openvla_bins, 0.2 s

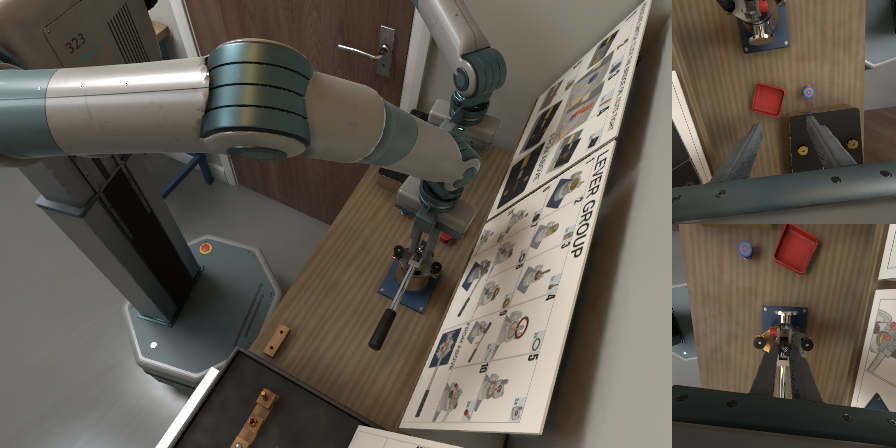R 170 49 874, -1 56 83, 83 47 -31, 18. L 246 -114 966, 0 56 83, -88 -39 27, 70. Base. Camera 903, 0 -56 -83

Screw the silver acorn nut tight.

128 128 128 128 128 128 29 128 128 128 128 128 128 139 128 128 128
